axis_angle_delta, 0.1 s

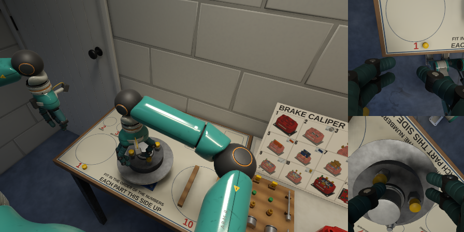R 422 63 162, 0 -1 -100, -73 69 -1, 52, tips 0 -35 145, 12 34 146, -12 34 147. L 389 363 209, 0 -1 -100, -13 -99 1, 27, tips 0 23 145, 12 -21 146, -12 -22 147. Base. Camera 113 -192 710, 68 28 -67, 42 -91 5

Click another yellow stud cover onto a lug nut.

right position: 0.0 -0.1 -0.4; gripper: 5.2; thumb: 0.0 0.0 0.0; index: 0.0 0.1 0.0; middle: 0.0 0.0 0.0
left position: 0.0 0.0 0.0; gripper: 2.8; thumb: 0.0 0.0 0.0; index: 0.0 0.0 0.0; middle: 0.0 0.0 0.0
